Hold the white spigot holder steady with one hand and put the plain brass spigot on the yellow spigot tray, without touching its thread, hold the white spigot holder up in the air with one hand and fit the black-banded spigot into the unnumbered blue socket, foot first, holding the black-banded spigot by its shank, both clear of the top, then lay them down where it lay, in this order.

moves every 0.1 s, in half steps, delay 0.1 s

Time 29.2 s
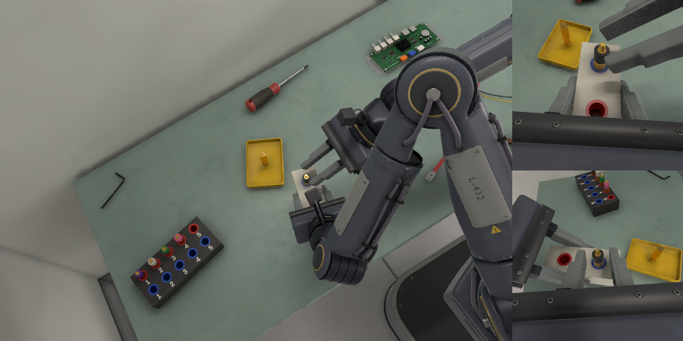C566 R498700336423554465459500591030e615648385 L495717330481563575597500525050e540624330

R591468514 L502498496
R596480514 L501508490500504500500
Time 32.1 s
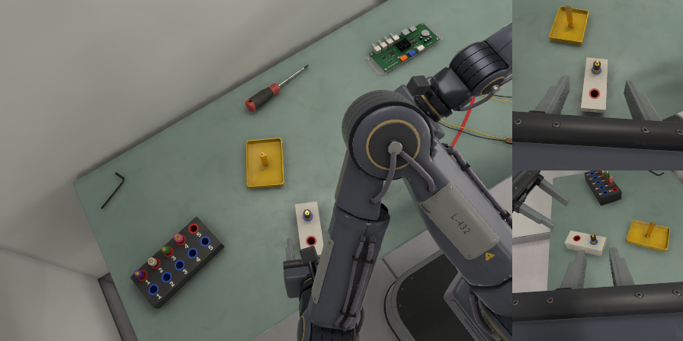C566 R523692340423554465459500591030e636637391 L496707302493563577600500510072e522618312

hold
hold
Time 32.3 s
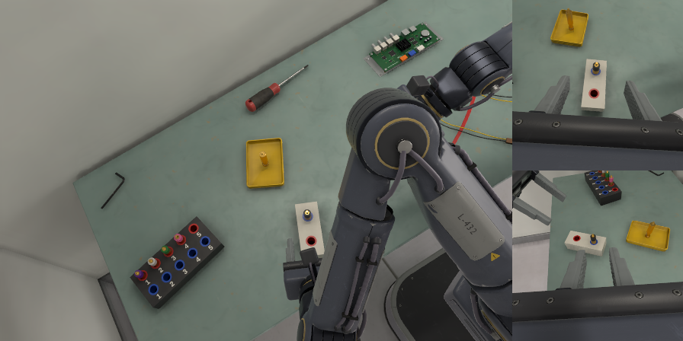C566 R523692340423554465459500591030e636637391 L496706302493563577600500510072e523618311

hold
hold
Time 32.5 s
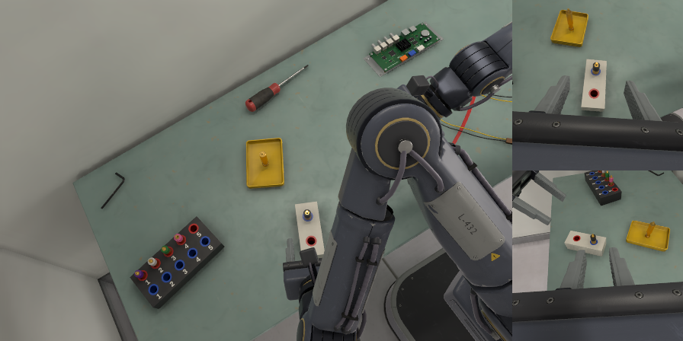C566 R523692340423554465459500591030e636637391 L496706302493563577600500510072e523618311

hold
hold
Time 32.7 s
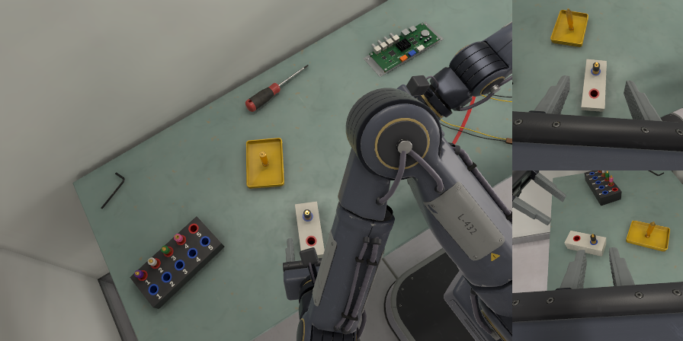C566 R523692340423554465459500591030e636637391 L496706302493563577600500510072e523618311

hold
hold
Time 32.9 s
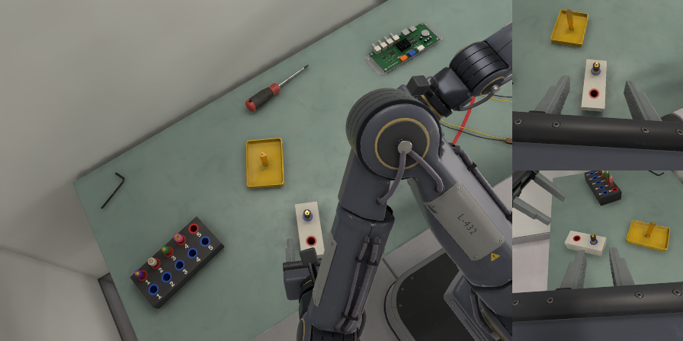C566 R523692340423554465459500591030e636637391 L496706302493563577600500510072e523618311

hold
hold
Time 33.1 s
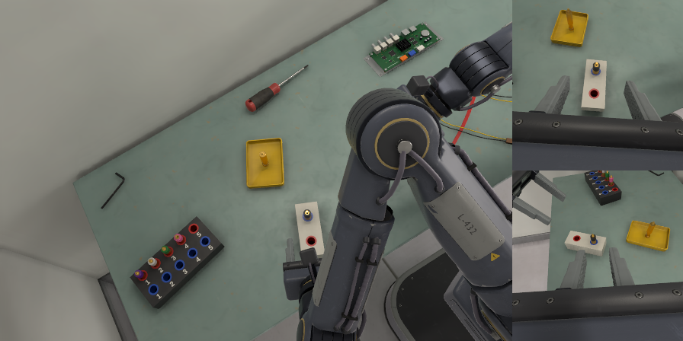C566 R523692340423554465459500591030e636637391 L496706302493563577600500510072e523618311

done
